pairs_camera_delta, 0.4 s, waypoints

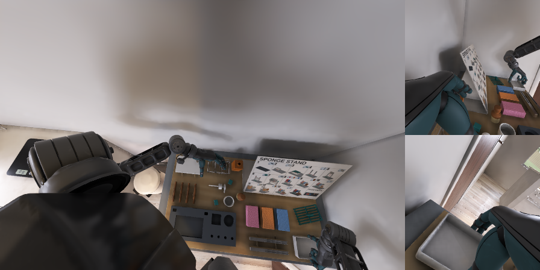R 550 571 677, 0 39 92, -10 92 -39, 85, tips 15 -3 124, 24 96 125, 6 97 125, -10 42 57. L 50 175 659, 31 85 43, -94 34 2, 96, tips 15 12 123, 21 -106 124, 4 -106 125, -13 -107 122. Base. Camera 887, 0 -39 -92

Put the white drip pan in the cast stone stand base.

R: position x=-1 y=-8 z=-20 rotation rx=+0.2 ry=+0.1 rz=+0.2 grip=-14 thumb thumb_x=+1 thumb_y=+22 thumb_z=+1 index index_x=-1 index_y=-13 index_z=+1 middle middle_x=+0 middle_y=-10 middle_z=+0 ring ring_x=+0 ring_y=+1 ring_z=-1 | L: position x=+0 y=+0 z=+0
